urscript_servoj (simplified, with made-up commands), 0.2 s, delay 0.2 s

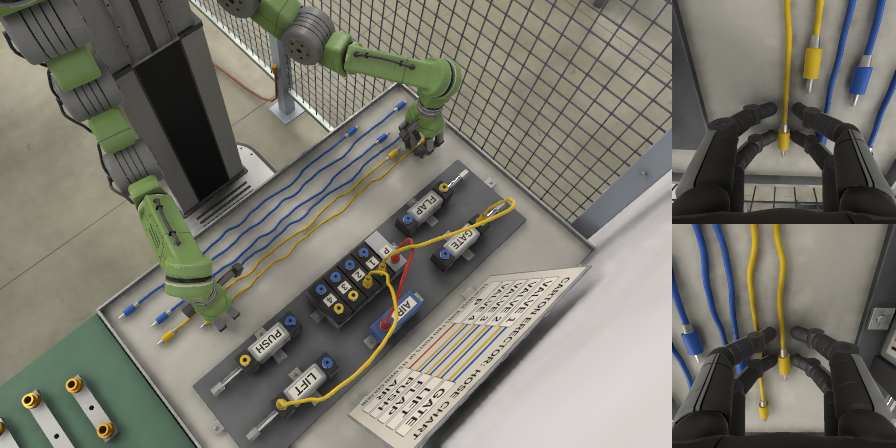R joints 11 2 30 77 56 -141 42, 501 -271 15, 0 3 -100, 100 3 0, 14, tips 18 -15 147, 18 15 147, -18 16 146, -18 -16 146. L joints 22 -4 54 51 46 -127 24, 495 361 15, 0 -2 -100, -100 -2 0, 15, tips 19 15 147, 18 -16 146, -18 -15 146, -18 16 146. Torso joints 754. Base. Camera 881 -294 1159, -29 28 -91, 67 74 1
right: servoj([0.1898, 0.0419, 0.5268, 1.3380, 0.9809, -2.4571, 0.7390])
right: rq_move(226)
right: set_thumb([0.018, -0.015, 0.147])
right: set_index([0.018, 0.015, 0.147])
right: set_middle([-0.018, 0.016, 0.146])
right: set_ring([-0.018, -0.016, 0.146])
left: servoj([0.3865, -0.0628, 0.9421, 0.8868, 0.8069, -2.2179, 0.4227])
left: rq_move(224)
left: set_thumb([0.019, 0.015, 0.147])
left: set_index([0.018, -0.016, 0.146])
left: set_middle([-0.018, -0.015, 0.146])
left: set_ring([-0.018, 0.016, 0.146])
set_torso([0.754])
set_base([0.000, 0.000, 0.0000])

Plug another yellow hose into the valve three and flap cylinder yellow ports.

right: servoj([0.1921, 0.0475, 0.5171, 1.3317, 0.9780, -2.4463, 0.7302])
right: rq_move(255)
right: set_thumb([0.018, -0.006, 0.147])
right: set_index([0.018, 0.007, 0.147])
right: set_middle([-0.018, 0.013, 0.147])
right: set_ring([-0.018, -0.013, 0.147])
left: servoj([0.3878, -0.0559, 0.9316, 0.8789, 0.8075, -2.2110, 0.4166])
left: rq_move(255)
left: set_thumb([0.019, 0.006, 0.147])
left: set_index([0.018, -0.007, 0.146])
left: set_middle([-0.018, -0.013, 0.147])
left: set_ring([-0.018, 0.013, 0.147])
set_base([0.000, 0.000, -0.0004])
